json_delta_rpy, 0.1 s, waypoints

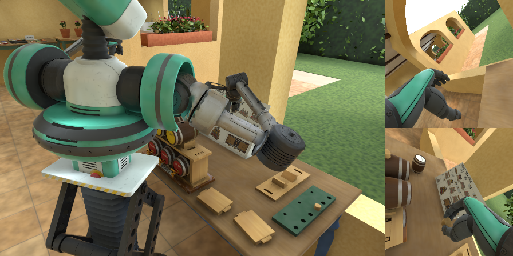R 419 -294 281, 0 -1 -100, 97 25 -1, 16, tips 15 29 124, 23 60 126, 6 61 125, -10 43 56, -22 42 51. L 601 327 460, 42 14 -90, -90 -5 -43, 81, tips 15 1 125, 21 -95 126, 4 -95 126, -13 -95 122, -27 -95 107. Base. Camera -546 -429 712, 86 25 -44, 29 -96 2

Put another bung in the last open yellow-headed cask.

{"right": {"position": {"x": -0.2, "y": 22.3, "z": 3.9}, "rotation": {"roll": 0.5, "pitch": -0.4, "yaw": 5.6}, "grip": 0.02, "thumb": {"thumb_x": 1.4, "thumb_y": 11.0, "thumb_z": -3.0}, "index": {"index_x": -1.3, "index_y": -7.1, "index_z": -2.2}, "middle": {"middle_x": -0.1, "middle_y": -4.8, "middle_z": -1.8}, "ring": {"ring_x": -0.2, "ring_y": 0.2, "ring_z": -0.1}, "little": {"little_x": 0.4, "little_y": 0.1, "little_z": 0.0}}, "left": {"position": {"x": 0.2, "y": 0.7, "z": 0.4}, "rotation": {"roll": -0.5, "pitch": 0.3, "yaw": -0.1}, "grip": 0.85, "thumb": {"thumb_x": -0.1, "thumb_y": -0.1, "thumb_z": 0.0}, "ring": {"ring_x": 0.0, "ring_y": -0.5, "ring_z": 0.0}, "little": {"little_x": 0.2, "little_y": 0.0, "little_z": 0.5}}, "base": {"forward": 0.4, "left": -0.4, "turn_left": 0.0}}
